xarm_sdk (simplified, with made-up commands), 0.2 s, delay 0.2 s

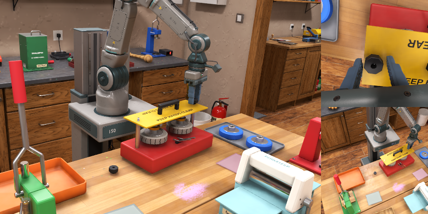R 415 159 183, 1 0 -100, 32 -95 0, 41. Base. Camera 1319 -788 599, -72 61 -33, 63 77 7
arm.set_servo_cartesian([415.4, 158.6, 182.9, 179.9, -0.5, 18.4])
arm.set_gripper_position(314)
base.move(0.0, 0.0, 0.0)

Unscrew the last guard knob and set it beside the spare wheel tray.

arm.set_servo_cartesian([415.3, 158.7, 183.0, 180.4, -0.4, -31.9])
base.move(0.1, 0.0, 0.0)
